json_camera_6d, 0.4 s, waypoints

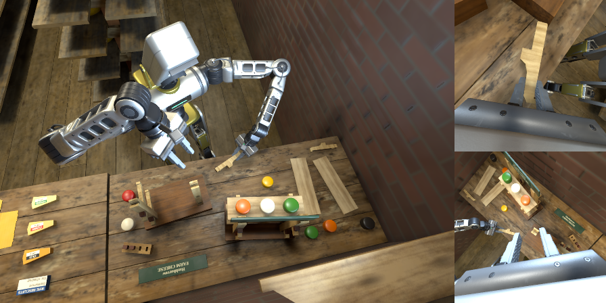R -116 16 607, 36 57 74, -42 81 -41, 38. L 47 25 1156, -50 59 64, -60 -76 23, 21. Base. Camera 1119, 4 -43 -90
{"right": {"position": [-0.116, 0.016, 0.607], "rotation": [0.833, 0.161, -0.530, -0.419, 0.808, -0.413], "gripper": 0.038}, "left": {"position": [0.047, 0.025, 1.156], "rotation": [-0.624, 0.270, -0.733, -0.604, -0.762, 0.233], "gripper": 0.021}, "base": [0.000, 0.000, 0.000]}

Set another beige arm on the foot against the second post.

{"right": {"position": [-0.117, 0.016, 0.606], "rotation": [0.833, 0.161, -0.530, -0.419, 0.808, -0.413], "gripper": 0.038}, "left": {"position": [-0.021, 0.041, 1.129], "rotation": [-0.012, 0.414, -0.910, -0.820, -0.526, -0.228], "gripper": 0.000}, "base": [0.000, 0.000, 0.000]}
